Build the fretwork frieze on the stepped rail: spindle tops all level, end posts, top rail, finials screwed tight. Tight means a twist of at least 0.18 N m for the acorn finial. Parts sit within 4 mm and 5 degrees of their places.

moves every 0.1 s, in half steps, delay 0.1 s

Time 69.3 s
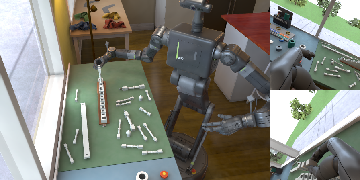C537 R433734635512504401402516489010t516532624i522556626m506559624r490542556l478541551e524724661 L593707462445550567578500563096t515512623i523394624m506394625r490460566l478461560e688700501

R499498498500502500500t501499500i503501500m501501500
Rt500499500i501502500m500502500
Rt500499500i500502500m500502500
Rt500496499i500507499m500506500r500499501l500499501
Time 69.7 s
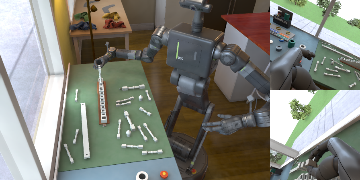C537 R433734635511504401402516490015t517530624i526558626m507561624r490542556l478541551e525724661 L593707462445550567578500563096t515512623i523394624m506394625r490460566l478461560e688700501

Rt499495499i499509499m500506500r500497503l501498503
Rt499498500i499507500m499504501r500499506l501498505
Ri498503500m499501501r500499505
R500498500
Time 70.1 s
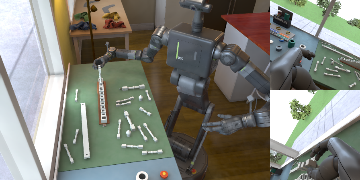C537 R433734635511504401402516490026t516526624i525567626m507567625r490540561l479539555e525724661 L593707462445550567578500563096t515512623i523394624m506394625r490460566l478461560e688700501

R499490508r500500502l500500502
R498480520t499501500r500500502
R496460529501498502500r500500502l500500502
R498442528501494502500r500500502l500500502
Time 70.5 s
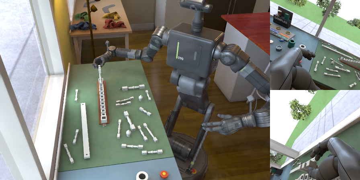C537 R433732637511504401402516490025t515527624i524566625m506566625r490540564l479539557e524723662 L593707462445550567578500563096t515512623i523394624m506394625r490460566l478461560e688700501

R507424496504486505500r500500502
R519416458506478508500
R529418420508472512500
R535430402508470512500
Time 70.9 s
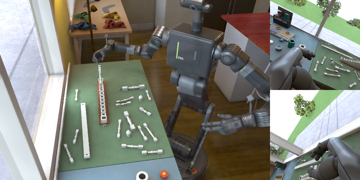C537 R435718636520508402403513481024t515527624i524566625m506566625r490540566l478539559e523719666 L593707462446550567578500563096t515512623i523394624m506394625r490460566l478461560e688700501

R540452390509466514500
R542474386509464514500e489500496
R544488382510460515500
R543492380510460515500
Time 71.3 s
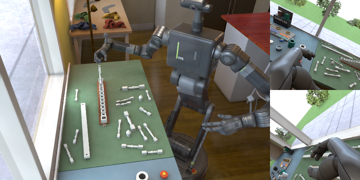C537 R444710616540516410409506460024t515527624i524566625m506566625r490540566l478539559e522719666 L593707462445550567578500563096t515512623i523394624m506394625r490460566l478461560e688700501

R543494380510462515500
R543494377510462515500
R544494379511462517500
R544496379511462517500
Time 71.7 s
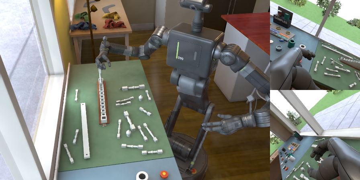C537 R453710594560526424421501438024t515527624i524566625m506566625r490540566l478539559e517720663 L593707462445550567578500563096t515512623i523394624m506394625r490460566l478461560e688700501

R544496379510462515500
R544494379510462515500
R544492379510462515500
R544488379511462517500
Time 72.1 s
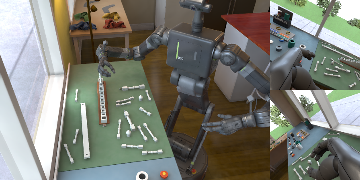C537 R463710573573538443439499421024t515527624i524566625m506566625r490540566l478539559e506719658 L593707462445550567578500563096t515512623i523394624m506394625r490460566l478461560e688700501

R544484384510464515500
R539482394509468514500
R529484420508478509500e438472458
R519488445505486506500e457478471
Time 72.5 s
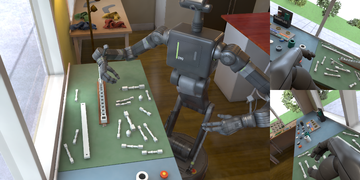C537 R471707553580548464459499409024t515527624i524566625m506566625r490540566l478539559e491714649 L593707462446550567578500563096t515512623i523394624m506394625r490460566l478461560e688700501

R509492474503494503500
hold
hold
R497500500
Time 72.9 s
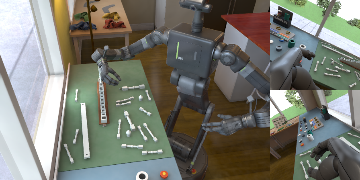C537 R473706548581550469464500407024t515527624i524566625m506566625r490540566l478539559e485711645 L593707462446550567578500563096t515512623i523394624m506394625r490460566l478461560e688700501

hold
B500500499
B498499494
B497498487
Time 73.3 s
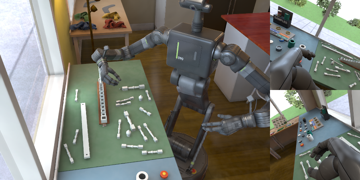C537 R473706548580550468463500407024t515527624i524566625m506566625r490540566l478539559e485711645 L593707462446550567578500563096t515512623i523394624m506394625r490460566l478461560e688700501

B495497479
B493496472
B490495465
B489494457
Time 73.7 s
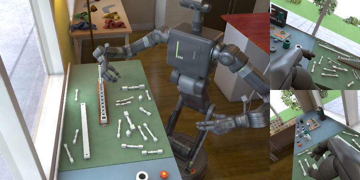C537 R472707558578550463457500410024t515527624i524566625m506566625r490540566l478539559e489711652 L585707464450550571582500558096t515512623i523394624m506394625r490460566l478461560e684700498

B488494452
B486493445
B484492440
B482491434
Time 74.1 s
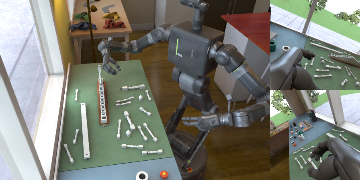C537 R471707580572550452445500417024t515527624i524566625m506566625r490540566l478539559e501711670 L570707471461550577589500545096t515512623i523394624m506394625r490460566l478461560e674700491

B481491430
B480491425
B480490421
B479490418
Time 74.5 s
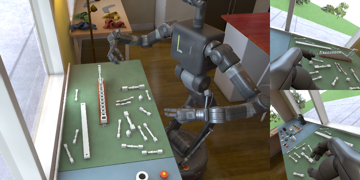C537 R475707613561550439429500430024t515527624i524566625m506566625r490540566l478539559e522711694 L550707486477550583596500526096t515512623i523394624m506394625r490460566l478461560e656700484

B478489416
B477489413
B476489411
B476489411
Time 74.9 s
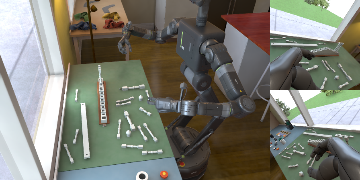C537 R489707649544550426414500449024t515527624i524566625m506566625r490540566l478539559e553711716 L531707507498550587600500502096t515512623i523394624m506394625r490460566l478461560e634700480

B476489411
B476489410
B477489412
B477489412
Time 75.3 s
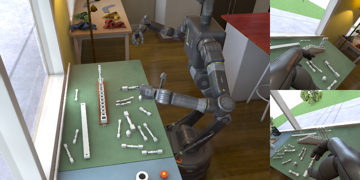C537 R512707682524550417404500472024t515527624i524566625m506566625r490540566l478539559e591711730 L517707534520550584597500477096t515512623i523394624m506394625r490460566l478461560e610700482

B478489414
B478490416
B479490421
B480491425
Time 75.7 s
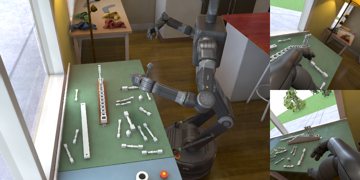C537 R541707707503550413400500496024t515527624i524566625m506566625r490540566l478539559e630711734 L511707562540550577589500454096t515512623i523394624m506394625r490460566l478461560e588700489

B481491429
B483491433
B484492438
B486493444
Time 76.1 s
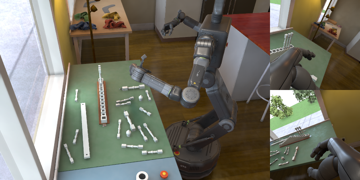C537 R570706721486550415401500516024t515527624i524566625m506566625r490540566l478539559e663711731 L511707586554550568578500437096t515512623i523394624m506394625r490460566l478461560e571700499

B487493451
B489494457
B490495463
B492496470
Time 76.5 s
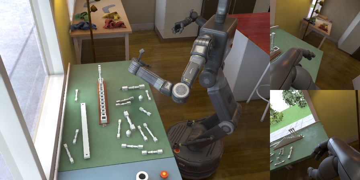C537 R590706728474550417404500530024t515527624i524566625m506566625r490540566l478539559e686711724 L513707602563550559569500427096t515512623i523394624m506394625r490460566l478461560e561700509

B494496477
B496498485
B498499492
hold
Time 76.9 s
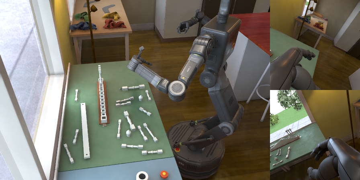C537 R600706730470550419406500535024t515527624i524566625m506566625r490540566l478539559e696711720 L515707609566550556564500423096t515512623i523394624m506394625r490460566l478461560e556700514

hold
hold
hold
hold
L495508497497502505500t500497501i500506501m500503500
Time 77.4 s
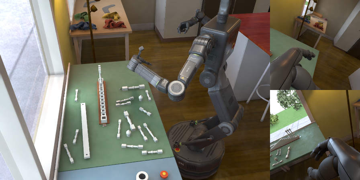C537 R599706730470550419406500535024t515527624i524566625m506566625r490540566l478539559e696711719 L515707609566550556564500423096t515512623i523394624m506394625r490460566l478461560e556700514

L488520492492504512500t500491501i500512501m500509500
L480536486485506523500t500488501i500514500m500512500
L476548484483508530500t500488500i501512500m500512500
L473556481479508534500t500489500i501512500m500512500
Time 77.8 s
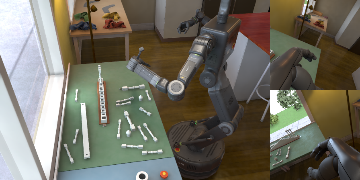C537 R599706730470550419406500535024t515527624i524566625m506566625r490540566l478539559e696711719 L513710607564557552563501422084t515503624i523407625m506403625r490460566l478461560e555699514

L472556479477508535500t500487500i500513500m500512500
L472554479477508535500t500486500i500512500m500512500
L473554481478510537500t500488500i500512500m500512500
L473554481478510537500t500490500i500505500m500512500
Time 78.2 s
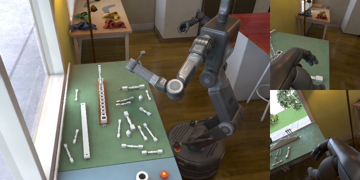C537 R599706730470550419406500535024t515527624i524566625m506566625r490540566l478539559e696711719 L508722603552576539558503418052t515488624i524423625m506418625r490460566l478461560e554698514

L473556481478510537500t500491500i500505500m500507500
L475556479479510534500t500497500i500503500m500505500
L476556481479508534500t500497500m500503500
L476556481477508535500i500502500
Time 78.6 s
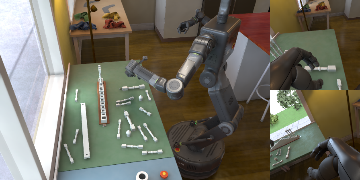C537 R599706730470550419406500535024t515527624i524566625m506566625r490540566l478539559e696711719 L502733599535590525551504414032t515477624i524431625m506429625r490460566l478461560e554697514

L476558481478508537500t501490498i499505499m500505498r500500498l500500498
L475560479478510537500t500498500i500501500m500501500r499500500l501500500
L476564481480510535500i500499500r500500501
L481572487480508532500r500500501l500500501
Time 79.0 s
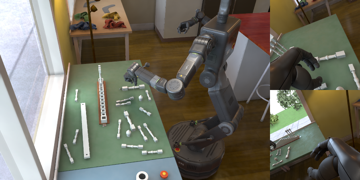C537 R599706730470550419406500535024t515527624i524566625m506566625r490540566l478539559e696711719 L497744594514598510546503411022t516471624i523435625m506434624r490460565l479461559e554697513

L488578492484506527500
L495568497488504520500
L499550498492504512500
L500526500
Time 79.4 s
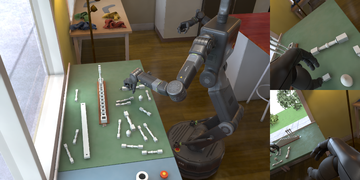C537 R599706730470550419406500535024t515527624i524566625m506566625r490540566l478539559e696711719 L494758592497600499541500409026t515474625i524432625m506432625r490460566l478461560e556701514

hold
hold
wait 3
L497498500
hold
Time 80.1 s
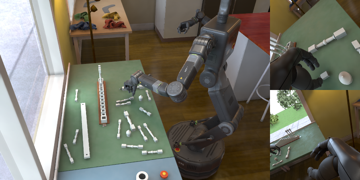C537 R599706730470550419406500535024t515527624i524566625m506566625r490540566l478539559e696711719 L494761591494600497540500408026t515474625i524432625m506432625r490460566l478461560e557703515

hold
L498500501
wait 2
L500506500
L502516499501500502500
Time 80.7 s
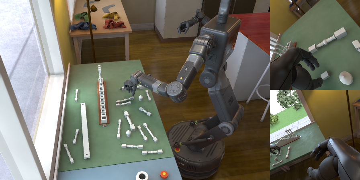C537 R599706730470550419406500535024t515527624i524566625m506566625r490540566l478539559e696711719 L493761591494600497540500408026t515474625i524432625m506432625r490460566l478461560e557703515

L503528497
L502534496
L503536497
L500532500498502501500
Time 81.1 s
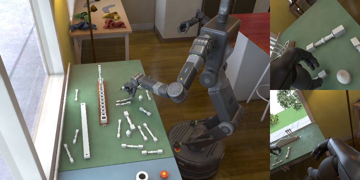C537 R599706730470550419406500535024t515527624i524566625m506566625r490540566l478539559e696711719 L493766591494600498540500408026t515474625i524432625m506432625r490460566l478461560e558705516

L500526500
L498520501
hold
L498504501
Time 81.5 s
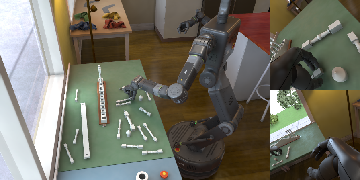C537 R599706730470550419406500535024t515527624i524566625m506566625r490540566l478539559e696711719 L494771591493600497539500408026t515474625i524432625m506432625r490460566l478461560e559707517

hold
Lt500494500i500504500m500505500
L500498500
Lt500494500i500504500m500505500
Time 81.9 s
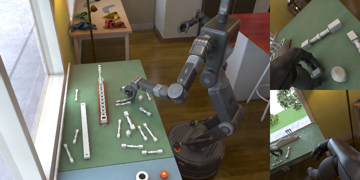C537 R599706730470550419406500535024t515527624i524566625m506566625r490540566l478539559e696711719 L494772591493600497539500408021t515471625i524435625m506435625r490460566l478461560e559707517

Lt500495500i500504500m500505500
Lt500495500i500504500m500505500
Lt499500500i500505500m500501500
Lt500496499i500501500m500502499
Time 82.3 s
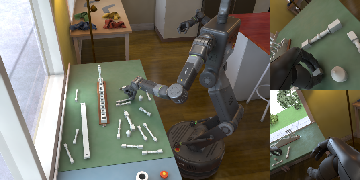C537 R599706730470550419406500535024t515527624i524566625m506566625r490540566l478539559e696711719 L494772591493600497539500408013t515467625i524439626m506439626r490460566l478461560e559707517

Lt501487495i499504498m500506497r500500498l501500498
Lt502478492i498507497m500510495r500500497
Lt502478491i498510496m500511495r500500497l501500497
L498492501t502479492r500500497
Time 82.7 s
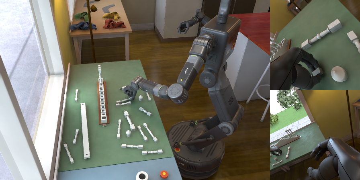C537 R599706730470550419406500535024t515527624i524566625m506566625r490540566l478539559e696711719 L494772591493600497539500408010t516465624i523439625m506440625r490460564l479461558e559707517

L498478501r500500497l500500498
L495450504503496497500r500500497l500500498
L488420505507494496500r500500497l500499498
L475400508515488493500
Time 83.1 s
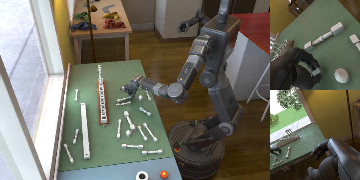C537 R599706730470550419406500535024t515527624i524566625m506566625r490540566l478539559e696711719 L493766591494600498541501409010t516465624i523439625m507440625r490460560l479460555e558706516

L460398508522484486500r500499497l500499498
L450400509530480483500
L447404508533478480500
L447408508534476482500r500499499l500499498
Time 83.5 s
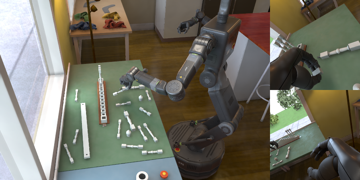C537 R599706730469550419406500535024t515527624i524566625m506566625r490540566l478539559e696711719 L486747593501599513550511414010t516465624i523439625m507440625r490459557l478459553e555700515

L448410507533476480500
L448410507534476482500
L450412509533478483500m499511495r499499499
L451422510533478483500
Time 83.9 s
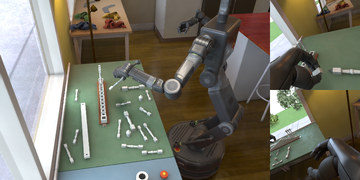C537 R599706730470550419406500535024t515527624i524566625m506566625r490540566l478539559e696711719 L477730595510593535565521427010t516465624i523439625m507440625r490458556l478458551e551700518

L450430509531478481500
L450442509533476480500
L451452507534476482500
L454466507534476482500
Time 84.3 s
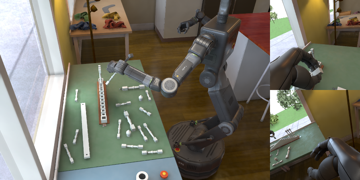C537 R599706730470550419406500535024t515527624i524566625m506566625r490540566l478539559e696711719 L468717597514582555577526442010t516465624i523439625m507440625r490458556l478458551e547700522

L455476509533476483500
L457488508533476483500
L457500508533476483500
L460508508534476482500
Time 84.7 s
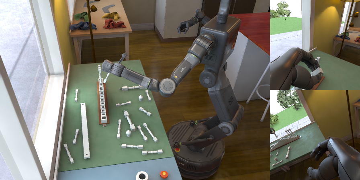C537 R599706730470550419406500535024t515527624i524566625m506566625r490540566l478539559e696711719 L459713600512566574588527461010t516465624i523439625m507440625r490458556l478458551e545704527

L460514508534478482500
L462516508534476482500
L462516508531476481500
L462518508531476481500
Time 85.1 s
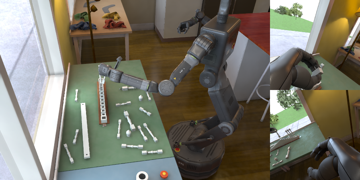C537 R599706730470550419406500535024t515527624i524566625m506566625r490540566l478539559e696711719 L451715601507547588595523480010t516465624i523439625m507440625r490458556l478458551e545710534

L461516509533476483500
L461518509534476482500
L461518509534476482500
L463524515531478481500
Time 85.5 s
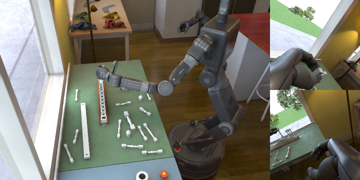C537 R599706730470550419406500535024t515527624i524566625m506566625r490540566l478539559e696711719 L444718603498527596599514499010t516465624i523439625m507440625r490458556l478458551e545715542

L468534527530478483500
L477542532525482487500
L487540532518486490500
L495528522509492495500
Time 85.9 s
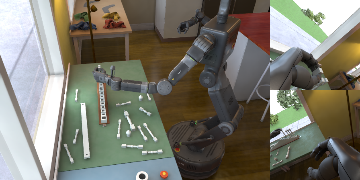C537 R599707730470550419406500535024t515527624i524566625m506566625r490540566l478539559e696711719 L438724608487509599599502513010t516465624i523439625m507440625r490458556l478458551e545720552

hold
hold
L500498500500500500500
L500498500
L500500500
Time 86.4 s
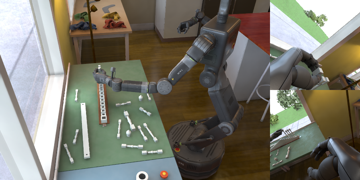C537 R599707730470550419406500535024t515527624i524566625m506566625r490540566l478539559e696711719 L437726610485507599599500515010t516465624i523439625m507440625r490458556l478458551e545722556

L501506502500498503500
L503512503498496504500
L504518505497494505500
L503516503
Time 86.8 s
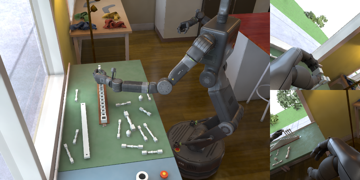C537 R599707730470550419406500535024t515527624i524566625m506566625r490540566l478539559e696711719 L437728611483508598599502517010t516465624i523439625m507440625r490458556l478458551e546722557

L501514502
L502510499
L502508499
hold
